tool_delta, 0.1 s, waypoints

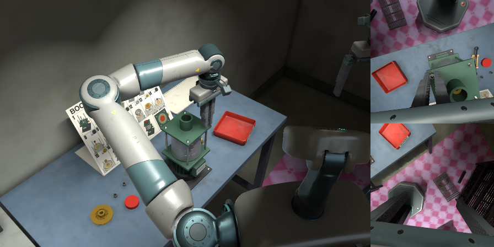R 548 669 854, 0 100 1, 99 0 14, 128. L 75 817 861, 0 100 1, -74 0 -67, 12. Base. Camera 1088, 0 69 72, 100 0 0

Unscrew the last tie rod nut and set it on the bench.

R500500499500499500500 L500500501500500414488 B500500500
